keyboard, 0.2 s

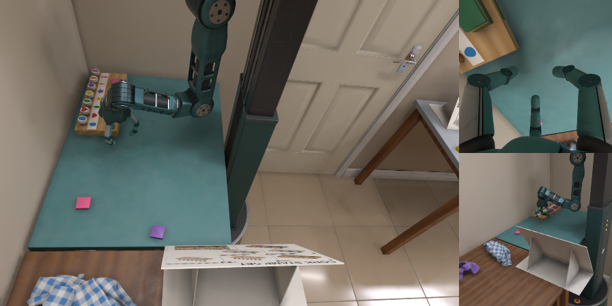R -261 834 723, 0 100 1, 70 1 -71, 68, tips 0 -42 153, 36 21 153, -36 21 153. Base. Camera 919, 13 77 63, 99 -16 0

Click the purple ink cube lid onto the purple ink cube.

> d25 f1 s46 q14
